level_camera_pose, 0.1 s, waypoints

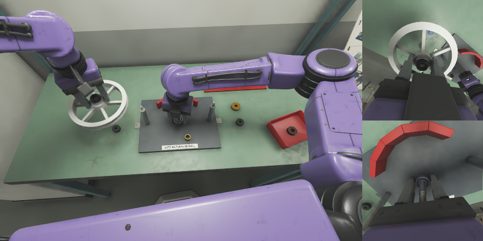R -11 559 319, 0 100 0, 98 0 -20, 42. L -255 417 303, 0 100 0, 90 0 44, 47. Base. Head -9 61. Camera 597, 0 87 48, 100 0 0
R497640330500600500598500480042 L436604326500600500590500544047 B500500500 E500500

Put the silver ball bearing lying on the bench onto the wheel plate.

R497640330500600500598500480056 L436604326500600500590500544037 E501497
